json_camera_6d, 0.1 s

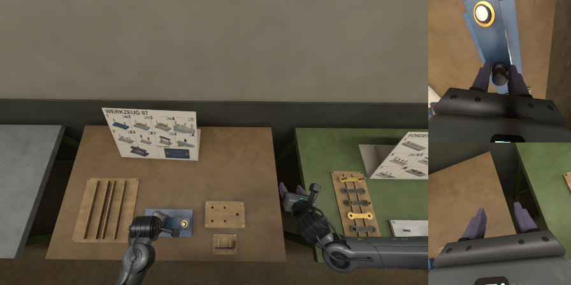R 301 181 709, 10 -30 95, 99 15 -6, 58. L -219 346 760, 0 36 93, -43 84 -33, 37. Base. Head 0 69. Camera 952, 0 -36 -93
{"right": {"position": [0.301, 0.181, 0.709], "rotation": [0.123, -0.944, -0.307, 0.987, 0.147, -0.058], "gripper": 0.058}, "left": {"position": [-0.219, 0.346, 0.760], "rotation": [0.905, 0.395, -0.157, -0.425, 0.843, -0.328], "gripper": 0.037}, "base": [0.000, 0.000, 0.000], "head": [-0.001, 1.202]}

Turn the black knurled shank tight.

{"right": {"position": [0.302, 0.182, 0.709], "rotation": [0.123, -0.944, -0.307, 0.987, 0.147, -0.058], "gripper": 0.058}, "left": {"position": [-0.219, 0.346, 0.760], "rotation": [0.904, 0.397, -0.157, -0.427, 0.843, -0.327], "gripper": 0.000}, "base": [0.000, 0.000, 0.000], "head": [-0.002, 1.202]}
